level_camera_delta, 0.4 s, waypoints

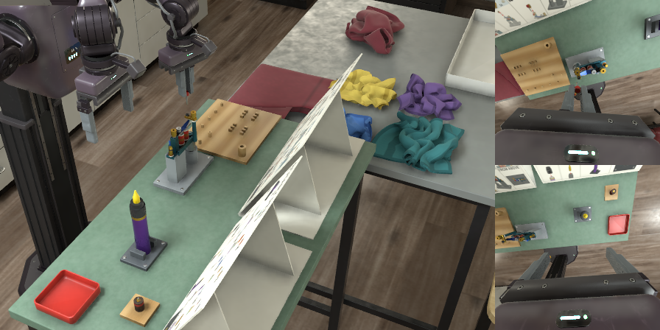R -270 720 1017, 0 100 0, -44 0 -90, 110. L -145 812 1278, 0 100 1, -72 1 -69, 11. Base. Camera 1047, 0 63 77, 100 0 0

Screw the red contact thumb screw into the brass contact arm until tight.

R501500501500500500500 L499519498500498500495 B500500500
